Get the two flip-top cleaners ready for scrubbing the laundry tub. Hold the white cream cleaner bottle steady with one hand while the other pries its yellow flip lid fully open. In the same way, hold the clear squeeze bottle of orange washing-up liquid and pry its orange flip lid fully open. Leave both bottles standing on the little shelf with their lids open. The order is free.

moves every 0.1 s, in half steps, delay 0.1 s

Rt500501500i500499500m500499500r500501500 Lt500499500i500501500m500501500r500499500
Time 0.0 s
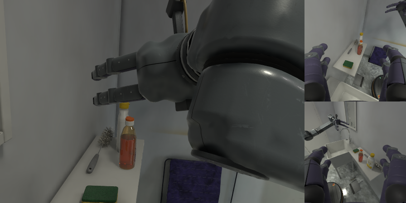C513 R542500514452527416413500549151t522413676i522587676m478587676r478413676e646558551 L498518352469534589594496535151t522588676i522412676m478412676r478588676e615540304

R499500498499500498500t500509500i500491500m500491500r500509500 L503502503501498497500t500491500i500509500m500509500r500491500
R497502497t500512500i500488500m500488500r500512500 L504504507503496495500t500488500i500512500m500512500r500488500
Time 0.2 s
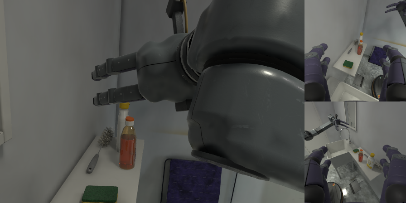C513 R542500514453527416413501549151t522413676i522587676m478587676r478413676e646558551 L498519352469534589594495535151t522587676i522413676m478413676r478587676e615540304

R493506492498500494500t500511500i500489500m500489500r500511500 L509508514503494489500t500489500i500511500m500511500r500489500
R488510487497502490500t500508499i500490499m500490499r500510499 L513514521505490482500t500492500i500511500m500511500r500489500
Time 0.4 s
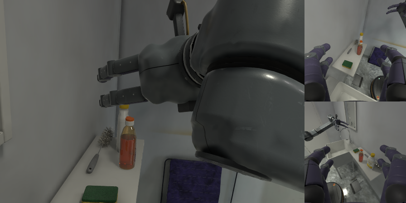C513 R542501513453528416413502549135t522423676i522577676m478577676r478423676e646558551 L498519353468534588593492537136t522578676i522422676m478422676r478578676e616540304

R484514482498502486500t500505500i500489500m500489500r500511500 L518522530509486476500t500495500i500511500m500511500r500489500
R481518479497502482500t500505500i500489500m500489500r500511500 L523528539513480469500t500495500i500504500m500504500r500496500
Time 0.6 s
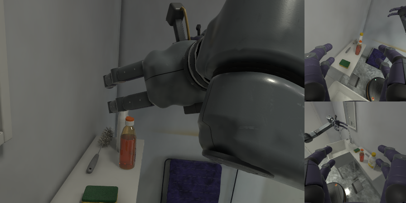C513 R540502511454529416414507550125t522427676i522572676m478572676r478428676e646557552 L500521356467534588590484541126t522573676i522428676m478428676r478572676e618541303

R476522476495504478500t500506500i500488500m500488500r500512500 L527532546515476462500t500494500i500504500m500504500r500496500
R473524473495504476500t500508500i500489500m500489500r500511500 L530536549517476459500t500501501i500506501m500506501r500494501
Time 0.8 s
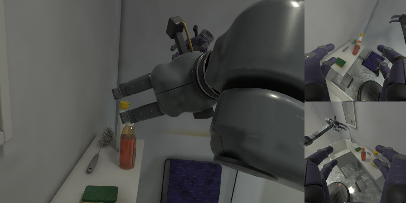C513 R538504509455531416415514550116t522430676i522565676m478565676r478435676e645556553 L503525361464534587583470547119t522570676i522432676m478432676r478568676e623543303

R472526469495506476500t500508500i500489500m500489500r500511500 L531538553517476459500t500489501i500525500m500525500r500475500
R472524469497506478500t500508500i500488500m500488500r500512500 L531538553519474459500t500498500i500501500m500501500r500499500
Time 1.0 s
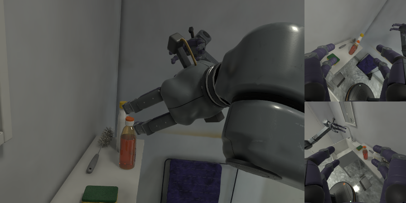C513 R535507505457534416417523551104t522435676i522558676m478558676r478442676e644554555 L506529367461535585572454552115t522569677i522435677m478435677r478565677e629544303

R472524469497506478500t500509500i500488500m500488500r500512500 L531538553520472458500t500490500i500509500m500509500r500491500
R472524471495506476500t500509500i500488500m500488500r500512500 L531536553520472458500t500503499i500488499m500488499r500512499
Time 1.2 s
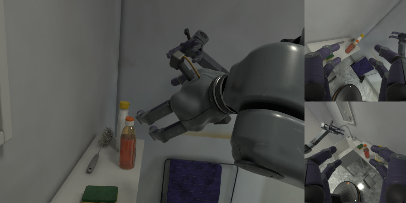C513 R531510502459537417421531553092t522440676i522551676m478551676r478449676e643552557 L509533373458535583558440555100t522563677i522444677m478444677r478556677e635545302

R472526471495506476500t500509500i500488500m500488500r500512500 L531536553521474460500
R472526471497506476500t500509500i500488500m500488500r500512500 L531538553523474459500t500504499
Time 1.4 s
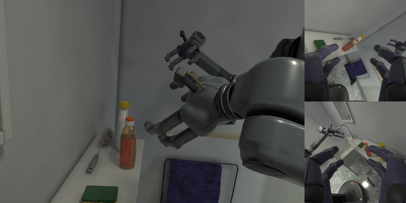C513 R528513499460539417425539554079t522446676i522544676m478544676r478456676e641550558 L513537379454536581541427555103t522563677i522441677m478441677r478559677e640545302

R472526469497506478500t500511500i500495500m500495500r500505500 L531538553523474459500
R472524469497508478500t500512500i500495500m500495500r500505500 L531538553523474459500
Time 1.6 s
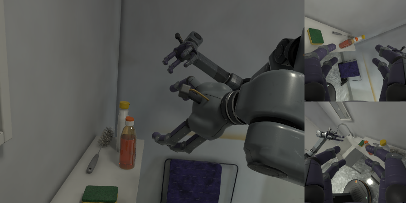C513 R525516495462541417430547555067t522451676i522537676m478537676r478463676e639547560 L516541385452536580523417551111t522565676i522436676m478436676r478564676e645545302

R472524469497508478500t500512500i500496500m500496500r500504500 L531538553525472461500i500499500m500499500r500501500
R472524469497508478500t500501499i500497499m500497499r500503499 L533538553525472461500
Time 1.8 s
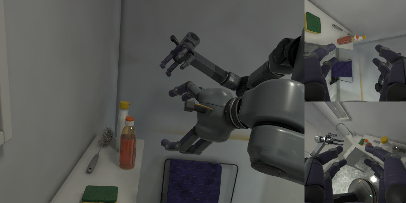C513 R522519492464544418437553556058t522459676i522536676m478536676r478464676e636545561 L519546390449537578504411545111t522565676i522435676m478435676r478565676e649544302

R472524471497508478500t500509498i500483496m500483496r500517496 L533538553525472461500
R472524471497508478500t500504500i500499500m500499500r500501500 L531538553526472463500
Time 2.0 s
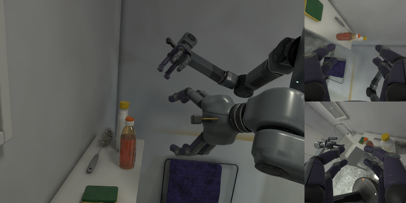C513 R519522488466546418443559557053t522461676i522533676m478533676r478467676e633543562 L523550396446537576486407535111t522565676i522435676m478435676r478565676e652543301

R472524469499508477500t500511498i500487497m500487497r500513497 L531538553526472463500
R470524470499510477500t500501501i500507502m500507502r500493502 L531536551526472463500e504488492
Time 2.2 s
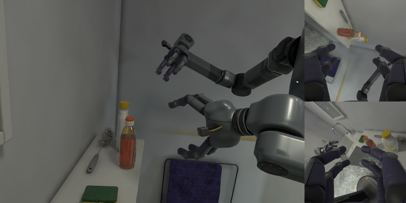C513 R516525485468549419450565558041t522467675i522527675m478527675r478473675e629541563 L526554402443537573469408523112t522565676i522435676m478435676r478565676e654541300

R472524469499510477500t500499501i500506501m500506501r500494501 L531538553529472464500e502498499
R472524469500510479500 L531538553529472464500e504516511
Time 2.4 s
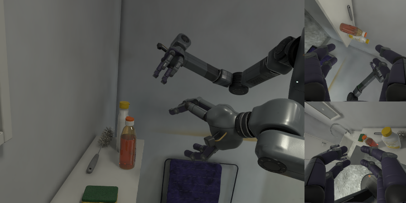C513 R512528481469551420459569560038t522469675i522526675m478526675r478474675e625540563 L529559408441538571455411509112t522565676i522435676m478435676r478565676e654540299

R472524469498510480500 L529536552529472464500
R472526471500510479500 L522534550531472465500
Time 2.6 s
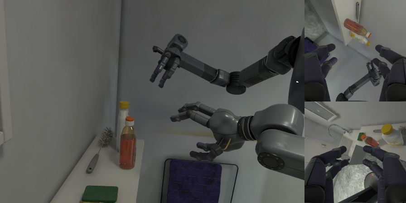C513 R509531478471554421467572561046t522467676i522532676m478532676r478468676e620539562 L533563414438538569443418494112t522565676i522435676m478435676r478565676e655541301

R472524471500510479500 L512530545531472465500
R472524469500512479500 L499528536531472465500
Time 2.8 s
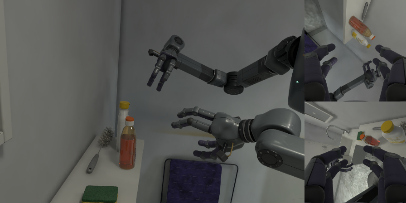C513 R506534475473556422475575562046t522467676i522533676m478533676r478467676e616540560 L535567419436538566434428477112t522565676i522435676m478435676r478565676e658549307

R472524469500512479500 L482522529531472465500
R472524469500512479500 L466516519532472467500
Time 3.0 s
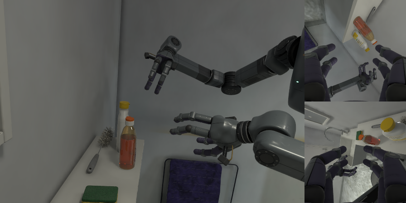C513 R503536471474558423484577562047t522467676i522533676m478533676r478467676e612540558 L534570423433539564429441462112t522565676i522435676m478435676r478565676e662558317

R472524469502510479500 L449512512532470469500
R472524469502510479500 L439510506532470469500
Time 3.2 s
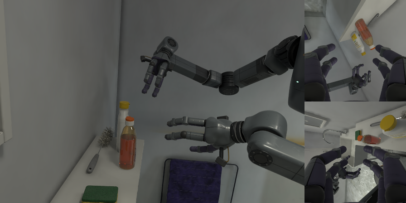C513 R500539468476560424494578563047t522467676i522533676m478533676r478467676e607540555 L529571425431539561428456447112t522565676i522435676m478435676r478565676e663566327

R472524471500512481500 L436506503530472470500
R475522474501512483500 L440504502530476474500
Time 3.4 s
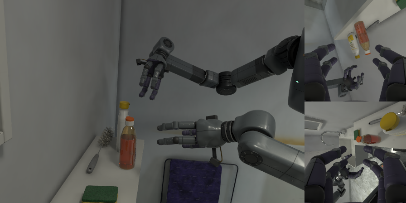C513 R496542464479562425503577563047t522467676i522533676m478533676r478467676e603540552 L522572425429540558430472434112t522565676i522435676m478435676r478565676e661572338

R479518479502510487500 L448502501525478480500
R484514482501508489500 L458502500520482483500
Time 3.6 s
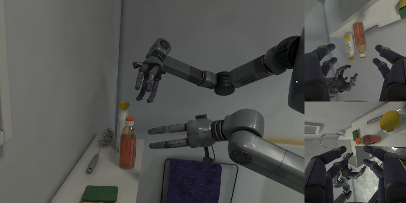C513 R494545462480564426510577563047t522467676i522533676m478533676r478467676e599540550 L515573426428540557434486426112t522565676i522435676m478435676r478565676e658576348

R490510487500506492500 L473502500515486487500
R493506490501504496500 L483502499510490493500
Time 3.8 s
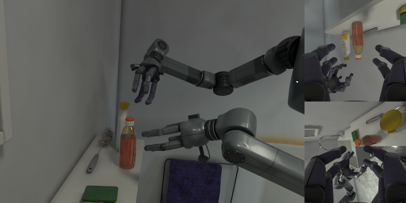C513 R492546460480565426515576563047t522467676i522533676m478533676r478467676e597540548 L511573426427540555438496421112t522565676i522435676m478435676r478565676e655579354

L489500499
hold
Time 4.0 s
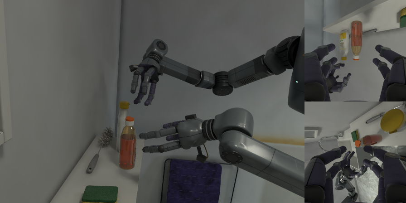C513 R491547459480565427517576563047t522467676i522533676m478533676r478467676e596540547 L509573426426540554441500419112t522565676i522435676m478435676r478565676e654580357

L500500500499500498500
hold
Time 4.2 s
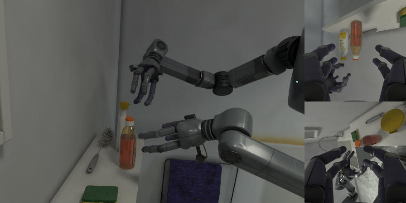C513 R491547459480565427517576563047t522467676i522533676m478533676r478467676e596540547 L509573426426540554441500419112t522565676i522435676m478435676r478565676e654580358

hold
L500500500t500499500i500501500m500501500r500499500
L491506505t500494500i500505500m500505500r500495500
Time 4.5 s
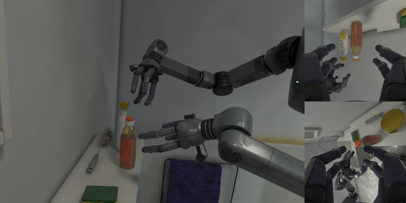C513 R491547459480565427517576563047t522467676i522533676m478533676r478467676e596540547 L509573426426541554441500419112t522565676i522435676m478435676r478565676e653580358

L477514513501500502500t500495500
L459524523t500496500i500505500m500505500r500495500
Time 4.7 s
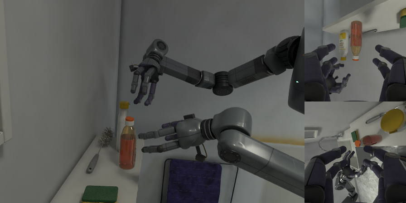C513 R491547459480565427517576563047t522467676i522533676m478533676r478467676e596540547 L508574426426541554441500419109t522564676i522436676m478436676r478564676e653580358

L445532532i500505500m500505500r500495500
L439536538t500499500i500505500m500505500r500495500
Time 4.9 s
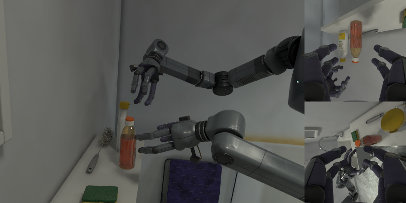C513 R491547459480565427517576563047t522467676i522533676m478533676r478467676e596540547 L504576429426540554441500419102t522560676i522439676m478439676r478561676e649581360

L441534539t500498500i500505500m500505500r500495500
L445530538t500497500i500505500m500505500r500495500
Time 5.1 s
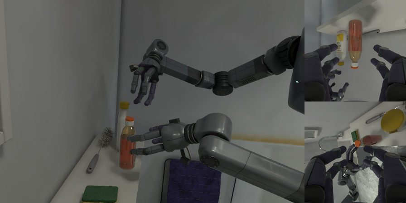C513 R491547459480565427517576563047t522467676i522533676m478533676r478467676e596540547 L497580433426540554441500419099t522560676i522442676m478442676r478558676e643581363

L451526536t500496500i500505500m500505500r500495500
L465520528t500496500i500505500m500505500r500495500
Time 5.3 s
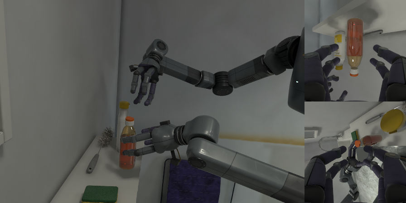C513 R491547459480565427517576563047t522467676i522533676m478533676r478467676e596540547 L490584437426540554441500419095t522559676i522445676m478445676r478555676e637581366

L478512517t500496500i500505500m500505500r500495500
L490506507t500497500i500505500m500505500r500495500
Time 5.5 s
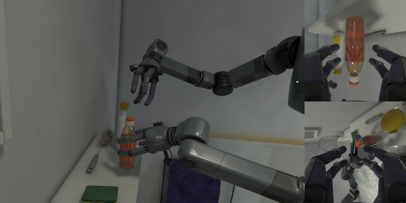C513 R491547459480565427517576563047t522467676i522533676m478533676r478467676e596540547 L486586440426540554441500419090t522556676i522447676m478447676r478552676e633581369

Lt500496500i500505500m500505500r500495500
R501500497 Lt500495500i500505500m500505500r500495500
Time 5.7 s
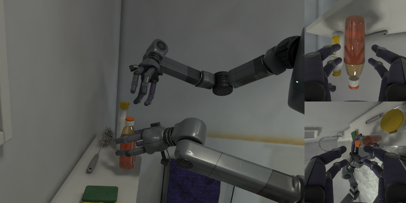C513 R491547459480565427517576563047t522467676i522533676m478533676r478467676e596540547 L484587441426540554441500419085t522554676i522450676m478450676r478550676e631581370

Lt500495500i500505500m500505500r500495500
R500500500 Lt500495500i500505500m500505500r500495500
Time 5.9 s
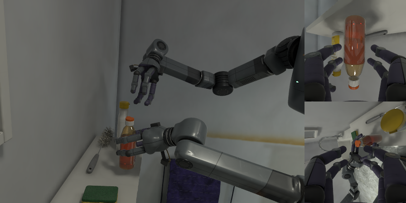C513 R491547459480565427517576563047t522467676i522533676m478533676r478467676e596540547 L485587441426540554441500419079t522551676i522453676m478453676r478547676e631581370

Lt500495500i500505500m500505500r500495500
Lt500495500i500505500m500505500r500495500
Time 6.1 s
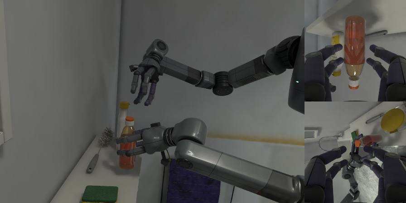C513 R491547459480565427517576563047t522467676i522533676m478533676r478467676e596540547 L485587441426540554441500419074t522548676i522456676m478456676r478544676e632581370

Lt500495500i500505500m500505500r500495500
Lt500495500i500505500m500505500r500495500
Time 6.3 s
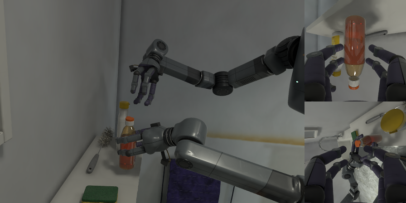C513 R491547459480565427517576563047t522467676i522533676m478533676r478467676e596540547 L484587441426540554441500419068t522545676i522458676m478458676r478541676e632581370

Lt500495500i500505500m500505500r500495500
Lt500495500i500499500m500505500r500495500
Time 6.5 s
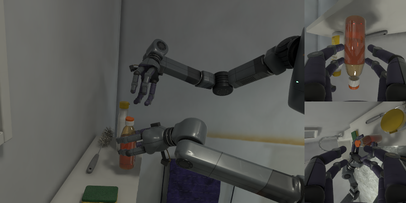C513 R491547459480565427517576563047t522467676i522533676m478533676r478467676e596540547 L485587441426540554441500419063t522542676i522461676m478461676r478539676e632581370

Lt500495500i500498500m500501500r500499500
R499502498 Lt500495500i500498500
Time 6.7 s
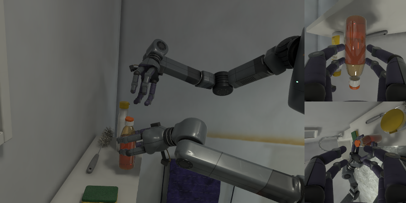C513 R491547459480565427517576563047t522467676i522533676m478533676r478467676e596540547 L485587442426540554441500419058t522539676i522462676m478463676r478537676e632581370

R499506496498500501500 L500498500t500495500
R500514492496500499500 Lt500497499i500505499m500506499r500495499
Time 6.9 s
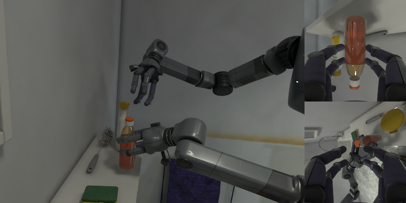C513 R491547459480565427517576563047t522467676i522533676m478533676r478467676e596540547 L485587441426540554441500419057t522537676i522461676m478462676r478537676e632581370

R498518488494500500500 L500494500t500493498i500514497m500516496r500486497
R495522485492500502500 L500492500500504500500t500487496i500523494m500525493r500478494
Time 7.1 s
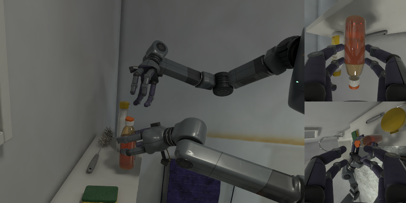C513 R491549458480564426517577562047t522467676i522533676m478533676r478467676e596541546 L485587441426540554441500419056t522535676i522461676m478462676r478536676e631581370

R497524484492500502500 L499490498500512500500t500485496i500523494m500526493r500476493
R497526484492500502500 L497490497500522500500t500485496i500521495m500524494
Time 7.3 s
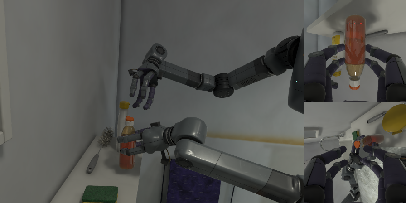C513 R490551456480562424516578560047t522467676i522533676m478533676r478467676e597543545 L485587442427541555440500420052t522535676i522464675m478465675r478535676e631581369

R497524484490500503500 L496494495500530500500
R497524484492500502500 L496496493501534502500m500522494
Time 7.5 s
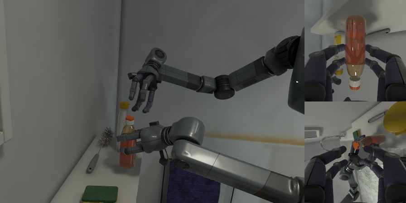C513 R490554455479560422516580558047t522467676i522533676m478533676r478467676e598545544 L484586442432541560434500425050t522534675i522465675m478466675r478534675e627580365

R496520489494500502500 L496496493501536502500
R500514492496500501500 L496498495500532500500
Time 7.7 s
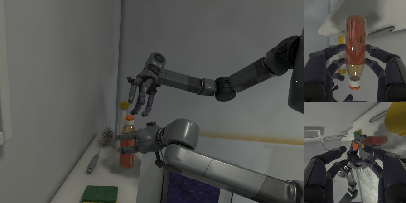C513 R490556453479557421515582555047t522467676i522533676m478533676r478467676e599547543 L484586441440541569425500434050t522534675i522465675m478466675r478534675e622578360

R501508496496500501500 L497500497500526500500
L499504498500516500500
